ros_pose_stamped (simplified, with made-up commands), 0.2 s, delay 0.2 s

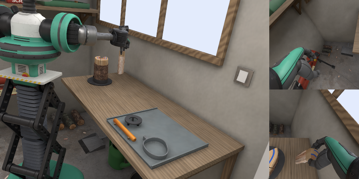R 668 -323 243, 0 0 -100, 99 10 0, 37, tips 15 19 125, 24 70 125, 6 72 125, -10 42 56, -22 41 51. L 416 323 294, 0 0 -100, -100 -10 0, 43, tips 15 -18 124, 23 -76 125, 6 -76 126, -10 -40 66, -22 -39 59. Base. Camera -1011 -754 643, 91 16 -38, 21 -97 11
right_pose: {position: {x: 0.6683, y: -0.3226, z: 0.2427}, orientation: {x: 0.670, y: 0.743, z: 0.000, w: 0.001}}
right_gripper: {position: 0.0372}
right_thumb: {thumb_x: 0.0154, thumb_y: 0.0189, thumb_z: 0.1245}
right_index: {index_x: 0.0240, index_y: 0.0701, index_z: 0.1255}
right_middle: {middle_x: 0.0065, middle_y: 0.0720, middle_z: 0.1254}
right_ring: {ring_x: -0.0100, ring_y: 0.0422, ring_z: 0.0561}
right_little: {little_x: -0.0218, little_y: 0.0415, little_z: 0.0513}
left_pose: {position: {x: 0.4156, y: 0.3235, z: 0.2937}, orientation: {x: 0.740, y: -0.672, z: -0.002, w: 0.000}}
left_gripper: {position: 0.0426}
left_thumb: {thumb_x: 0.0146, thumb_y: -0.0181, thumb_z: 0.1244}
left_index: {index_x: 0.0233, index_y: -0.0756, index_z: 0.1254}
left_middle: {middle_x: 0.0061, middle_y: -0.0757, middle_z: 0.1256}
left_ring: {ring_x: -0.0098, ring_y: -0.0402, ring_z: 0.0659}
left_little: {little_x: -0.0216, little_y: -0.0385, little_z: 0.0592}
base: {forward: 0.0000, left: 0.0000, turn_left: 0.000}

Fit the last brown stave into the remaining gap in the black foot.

right_pose: {position: {x: 0.6693, y: -0.3111, z: 0.2435}, orientation: {x: 0.670, y: 0.743, z: 0.001, w: 0.001}}
right_gripper: {position: 0.0223}
right_thumb: {thumb_x: 0.0163, thumb_y: 0.0383, thumb_z: 0.1202}
right_index: {index_x: 0.0228, index_y: 0.0611, index_z: 0.1234}
right_middle: {middle_x: 0.0061, middle_y: 0.0614, middle_z: 0.1222}
right_ring: {ring_x: -0.0103, ring_y: 0.0421, ring_z: 0.0563}
right_little: {little_x: -0.0213, little_y: 0.0411, little_z: 0.0516}
left_pose: {position: {x: 0.4147, y: 0.3225, z: 0.2944}, orientation: {x: 0.740, y: -0.672, z: -0.002, w: 0.000}}
left_middle: {middle_x: 0.0060, middle_y: -0.0751, middle_z: 0.1255}
left_ring: {ring_x: -0.0098, ring_y: -0.0403, ring_z: 0.0653}
left_little: {little_x: -0.0214, little_y: -0.0385, little_z: 0.0592}
base: {forward: 0.0001, left: 0.0003, turn_left: 0.000}
